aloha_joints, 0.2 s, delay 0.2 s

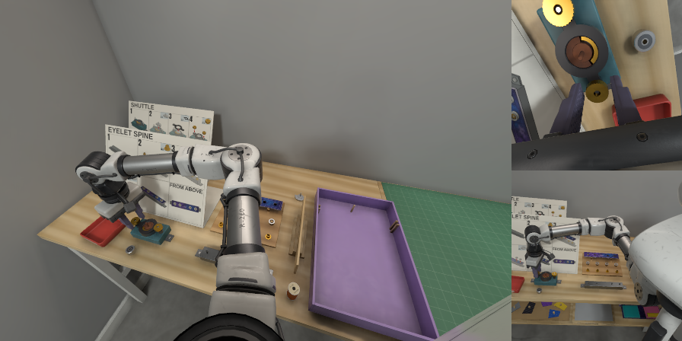R joints 24 96 -93 97 -85 86 -153, 723 221 63, 1 0 -100, -72 69 -1, 32. Torso joints 590. Base. Camera 250 -28 591, 71 -25 -65, -33 -94 0
[0.414, 1.674, -1.624, 1.693, -1.482, 1.505, -2.675, 0.29, 0.590, 0.000, 0.000, 0.000]

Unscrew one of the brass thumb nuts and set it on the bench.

[0.412, 1.689, -1.637, 1.691, -1.470, 1.490, -2.006, 0.29, 0.591, 0.000, 0.000, 0.000]
